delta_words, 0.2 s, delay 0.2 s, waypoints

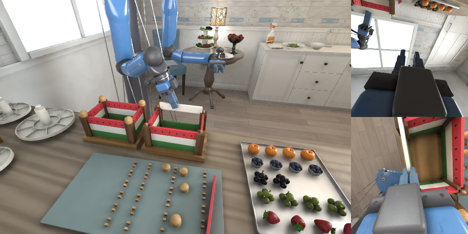R -5 384 648, 38 92 -9, -24 1 -97, 7. L 254 338 954, -2 0 -100, 100 0 -2, 24. Base. Camera 539, 0 57 82, 100 1 0

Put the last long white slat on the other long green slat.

R down 59 tipaway 0 close 7 L right 0 tipaway 0 B500500500
